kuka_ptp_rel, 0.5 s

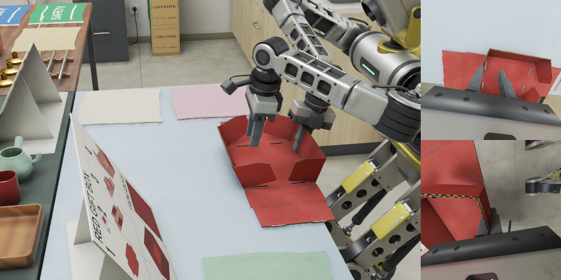R joints 121 -3 -108 115 -85 67 25, 313 63 18, 30 0 -95, -95 0 -30, 2. L joints 111 48 -91 94 -76 94 -135, 480 216 146, 13 -11 -99, -5 -99 10, 33. Torso joints 229. Base. Camera 753 1302 739, -14 -87 -48, -99 16 -1

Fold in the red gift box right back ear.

R: PTP_REL {A1 -0.07, A2 -1.29, A3 0.07, A4 -0.98, A5 0.50, A6 0.51, A7 2.41}
R: GRIP(0.2)
